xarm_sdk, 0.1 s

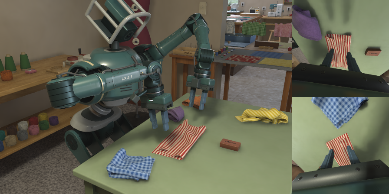R 385 -197 908, 17 3 -99, -98 13 -16, 41. L 417 46 908, -1 -28 -96, 98 -17 4, 40. Base. Camera 849 -977 1362, -52 78 -35, 83 55 -2
right.set_servo_cartesian([385.3, -197.2, 907.9, -170.6, 2.7, -97.0])
right.set_gripper_position(319)
left.set_servo_cartesian([416.8, 45.9, 908.5, 177.7, 16.2, 79.6])
left.set_gripper_position(309)
base.move(0.0, 0.0, 0.0)

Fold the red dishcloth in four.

right.set_servo_cartesian([419.0, -195.1, 888.0, -174.1, 1.8, -94.6])
left.set_servo_cartesian([430.9, 46.8, 888.7, 180.0, 11.0, 84.1])
left.set_gripper_position(286)
base.move(0.0, -0.1, 0.0)
